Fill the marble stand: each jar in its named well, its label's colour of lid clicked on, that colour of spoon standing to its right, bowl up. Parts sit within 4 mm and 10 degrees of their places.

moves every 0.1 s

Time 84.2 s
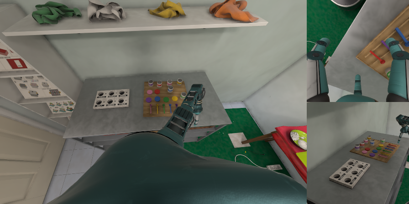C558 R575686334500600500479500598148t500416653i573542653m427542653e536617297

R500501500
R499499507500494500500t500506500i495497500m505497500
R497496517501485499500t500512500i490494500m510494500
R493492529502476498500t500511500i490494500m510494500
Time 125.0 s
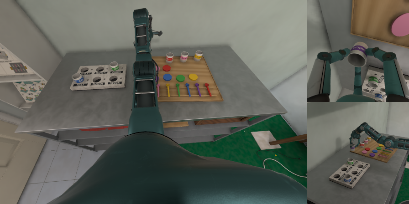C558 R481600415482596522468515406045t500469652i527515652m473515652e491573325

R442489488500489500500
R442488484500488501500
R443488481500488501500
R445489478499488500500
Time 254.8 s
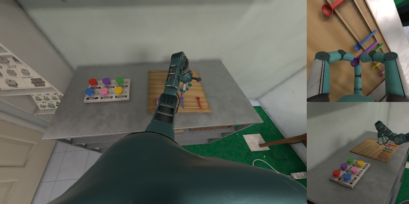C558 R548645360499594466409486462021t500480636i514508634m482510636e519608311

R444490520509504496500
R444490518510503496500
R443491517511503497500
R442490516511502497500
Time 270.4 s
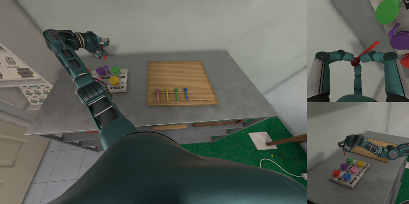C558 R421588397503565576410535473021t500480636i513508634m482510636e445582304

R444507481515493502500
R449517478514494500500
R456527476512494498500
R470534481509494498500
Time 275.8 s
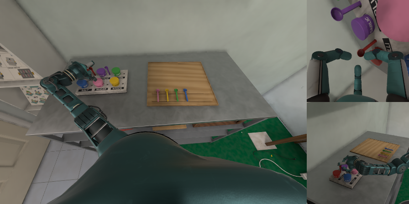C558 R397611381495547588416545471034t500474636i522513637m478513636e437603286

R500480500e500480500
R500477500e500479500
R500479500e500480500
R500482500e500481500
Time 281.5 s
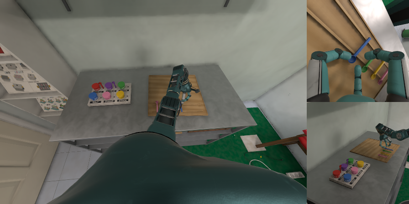C558 R553665350492588454407476472036t500473636i523513637m478513636e521611309

R500514500
R501510500t500503500i497498500m502499500
R500507500t500509500i493496500m507496500
R500504501t500507500i494497500m505497500
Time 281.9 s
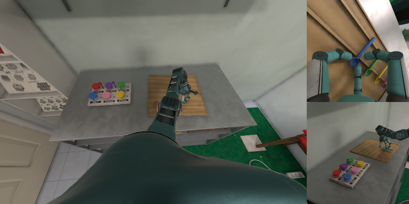C558 R553669350491588454407476472030t500477636i520512637m480512636e521611309

Rt500502499i497498498m503498499
R500502500t500500498i498499497m503498497
hold
Rt500503499i497498499m504498498
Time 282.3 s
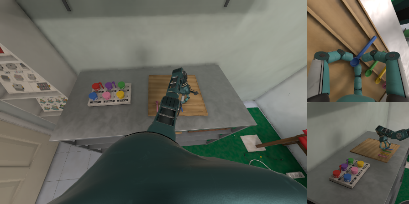C558 R553670350492588454407476472024t500478635i516509634m482510635e521611309

Ri498499500
hold
Rt500504499
hold
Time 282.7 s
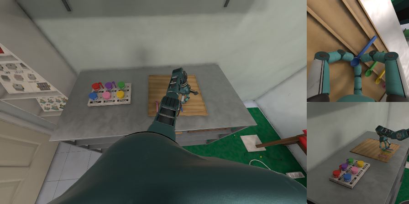C558 R553670350492588454407476472022t500479636i514508634m482510636e521611309

hold
R497487503501500500500
R490475508502501499500
R474476519504502497500
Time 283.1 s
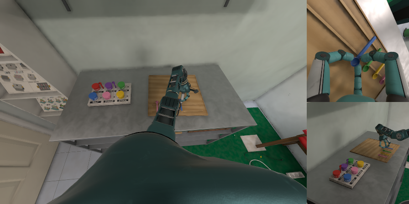C558 R551664352492589456407477472022t500480636i514508634m482510636e520611309

R458481529506501495500
R449485532508501494500
R446489531509501495500
R445490528510500495500
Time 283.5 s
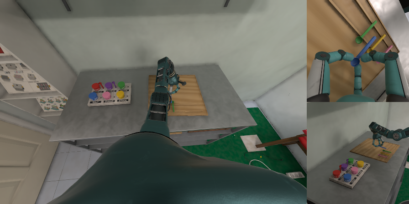C558 R530657365498594466405488472022t500480636i514508634m482510636e507607314

R444490525511500495500
R443489524513500495500
R443489522514500495500
R442489519514501495500
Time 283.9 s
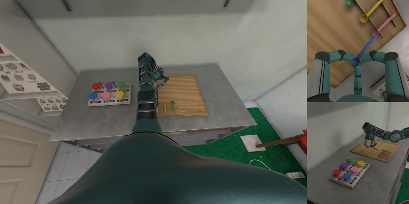C558 R505652376506599485404502470022t500480636i514508634m482510636e491606315

R441489517515501495500
R441488514517500496500
R440487511518500497500
R440486508519501497500
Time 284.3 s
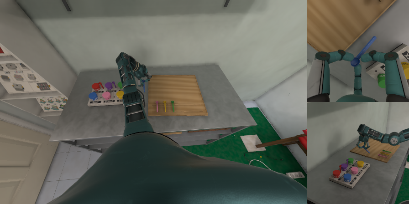C558 R479646383513599510405515474022t500480636i514508634m482510636e475606311

R440485506520500498500
R440486502520499499500
R440486498520499499500
R440486493521499501500
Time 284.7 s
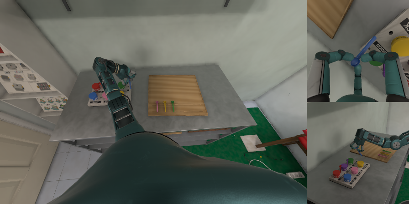C558 R452639385515591540405525480022t500480636i514508634m482510636e460607304

R440487489521498502500
R442489484520497503500
R442490481519495504500
R444493477519494505500
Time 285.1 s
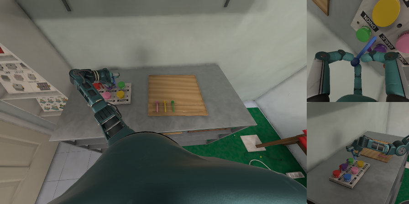C558 R426633379509575566405526483022t500480636i514508634m482510636e449610292

R445495473518494506500
R448502469517492506500
R454510467516490505500
R469523472514490503500
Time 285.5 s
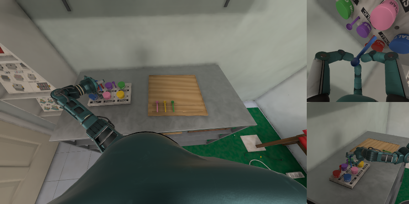C558 R403632366495555584405523479022t500480636i514508634m482510636e443617278

R483532480512490501500
R493532490507493500500
R498525497503497500500
R500514500
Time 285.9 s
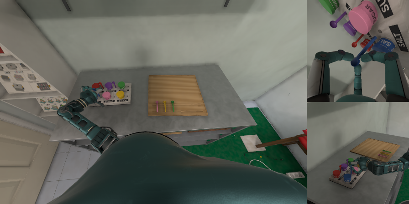C558 R398644361486544589407525473022t500480636i514508634m482510636e446625271

hold
hold
hold
R501505501
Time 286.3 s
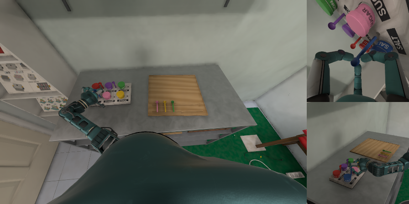C558 R398645361486544589407525472022t500480636i514508634m482510636e447625271

R500508502
R500508501
R499506501
R499506501
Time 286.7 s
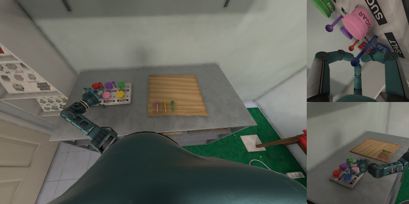C558 R398648361486544589407525472022t500480636i514508634m482510636e447624271

R500505501
hold
hold
hold
R499505500
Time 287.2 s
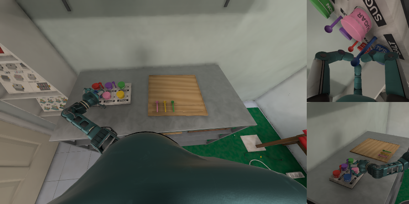C558 R398649361486544589407525472022t500480636i514508634m482510636e446624272

R499510501499500499500
R499511501498500499500
R500510501498500499500t500502499m503498499
R500507500t500501500m501499500
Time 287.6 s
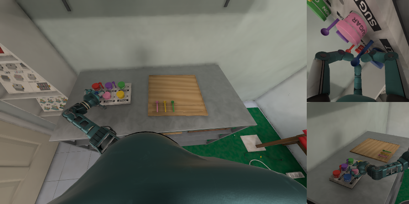C558 R398653362486546588408526472022t500480636i514508634m482510636e445623272

Rt500499500m499500500
Rt500499500i501501500
Rt500498499i502501500m498501499
Rt500497499i503502500m498501499
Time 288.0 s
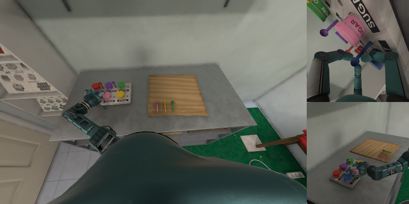C558 R398653362486546588408526472025t500478636i515509634m481511636e445623272

Rt500496500i503502500m497502500
Rt500498500i504502500m498501500
Ri504502501
Ri503502502
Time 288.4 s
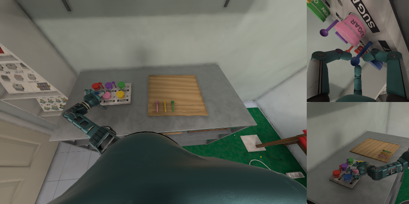C558 R398653362486546588408526472032t500475636i519511634m478513636e445623272

hold
hold
Ri501501501
hold
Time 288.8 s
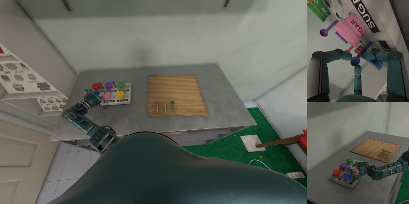C558 R398654362486546588408526472033t500475636i521512636m478513636e445623272

hold
hold
hold
hold
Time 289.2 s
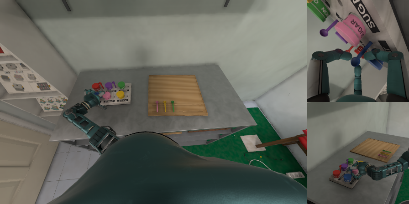C558 R398654362486546588408526472034t500475636i522513637m478513636e445623272

hold
hold
R502492492498501499500t500499501i501501500m499501501
R507482486494504498500
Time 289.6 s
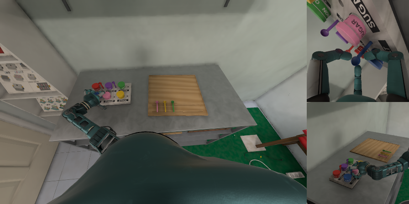C558 R398652360487548587408527472034t500475636i522513637m478513636e446624271

R524479492484510494500
R543483502475515491500
R553491512472515491500
R557500518473511492500
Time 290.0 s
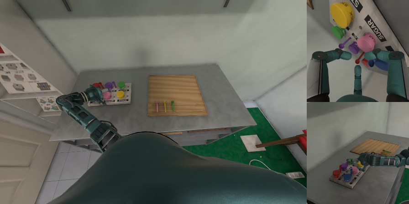C558 R415645360508573568407529480036t500474637i523513637m477513637e446620279

R559505519474508494500
R560506517476506496500
R560507514477503498500
R560508512478502499500
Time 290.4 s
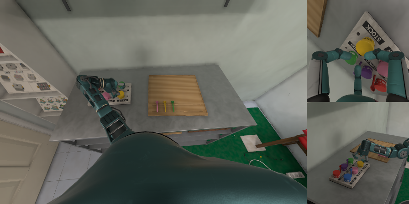C558 R441648366518592536407527477036t500474637i523513637m477513637e455617292

R560508509479501500500
R560508506480499501500
R561508503481499503500
R561508500482499503500
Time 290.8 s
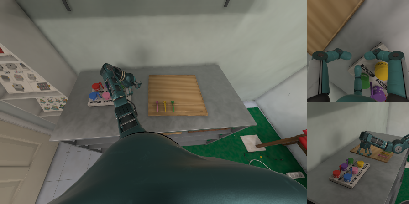C558 R468652368516599506406517469036t500474637i523513637m477513637e470616302

R561507496483498503500
R560506493484498504500
R560505491485498505500
R560504489486497505500
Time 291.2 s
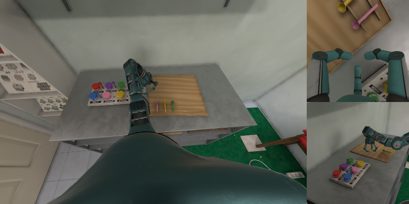C558 R494654365509598481407502464036t500474637i523513637m477513637e485616307

R559504487488496504500
R559505485489496504500
R558504483489496505500
R556504483490496505500
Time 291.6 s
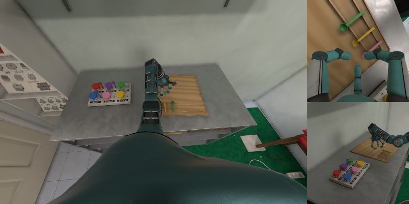C558 R520655358504593464410488459036t500474637i523513637m477513637e501617308

R549504484491495504500
R539505487493494504500
R522510492495496503500
R508514497497498501500
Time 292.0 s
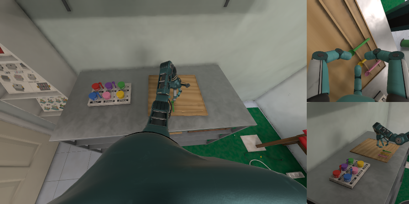C558 R537658352501589454414477455036t500474637i523513637m477513637e510617307

R501511500
hold
R500501500
hold
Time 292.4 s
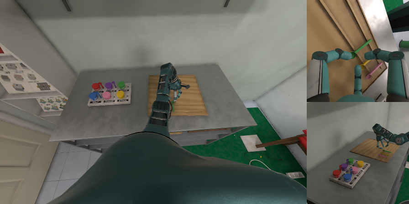C558 R538660352501588453414477454036t500474637i523513637m477513637e511617307

R500502499500500501500
R501507496
R503513493500500501500
R502516494
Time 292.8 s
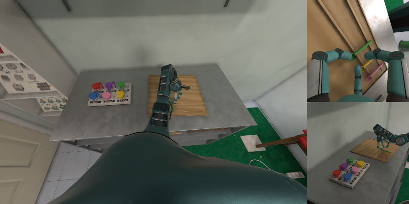C558 R538663350500588453414476454036t500474637i523513637m477513637e511619305

R501516497
R500514500
R500511501t500503500i497498500m503498500
R499507500t500509500i493496500m508496500
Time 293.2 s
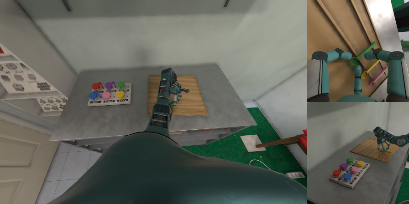C558 R539669350500588453414475454035t500475637i522513637m478513637e511620304

R500504500t500503499i497498499m503498499
R500503500t500502499i497498498m504498498
Rt500501497i497498497m504498496
Rt500503498m504498497
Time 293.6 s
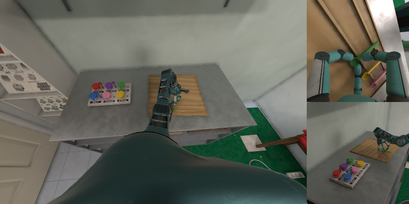C558 R539669350500588453414476454025t500479636i517510635m482511636e511621304

hold
Rm503498499
Rt500503499
hold
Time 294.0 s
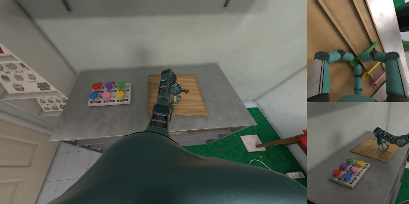C558 R539669350500588453414476454023t500479636i515509634m482510636e511621304

hold
R497488503502501499500
R492476508506502497500
R478474520511503495500
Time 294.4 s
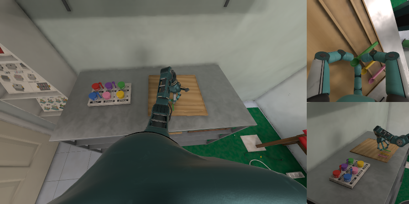C558 R537664351501590457413479455023t500479636i515509634m482511636e510621304

R464479531514503493500
R456483537516502493500
R453487536518502494500
R451490533520501494500
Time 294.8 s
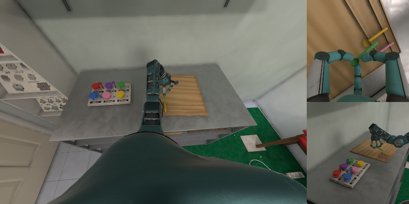C558 R519656367509598480410499456023t500479636i515509634m482511636e499618307

R449492530522501494500
R447493527524500495500
R446493524526499496500
R444493520527499496500
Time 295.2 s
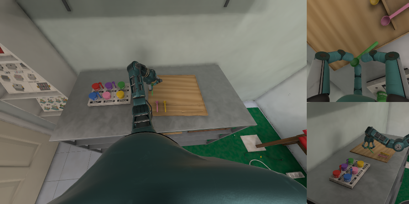C558 R496652380517597516411522460023t500479636i515509634m482511636e485621303

R443493517529498497500
R443491514530495499500
R444489510531493501500
R444487507530492503500
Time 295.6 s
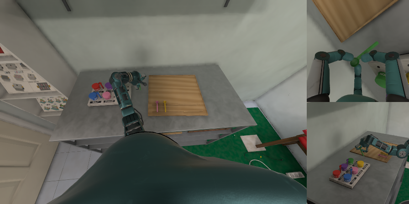C558 R471647387516580558414540469023t500479636i515509634m482511636e474628292

R446487504529490504500
R454492502527488506500
R465499500523488507500
R481507499514492505500
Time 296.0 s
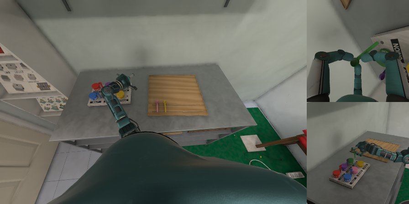C558 R450642389499551586415545472023t500479636i515509634m482511636e472635281

R493514499506496503500
R499511500
hold
R501502500
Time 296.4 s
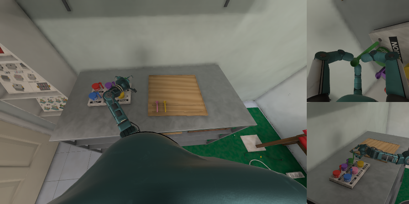C558 R448645389495546588415544472023t500479636i515509634m482511636e473636279

hold
hold
hold
R500505502
R500509504
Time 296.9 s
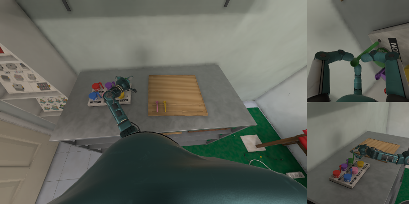C558 R448647389495547588415544472023t500479636i515509634m482511636e473636279

R500508503
R499506502
R499505501
R499504501
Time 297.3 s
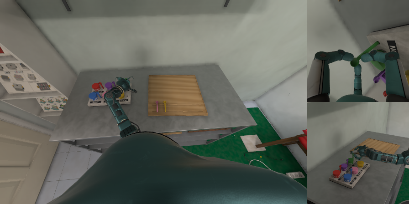C558 R448649390495547588415544472023t500479636i515509634m482511636e473636279

R499503500
hold
hold
hold
R500506500
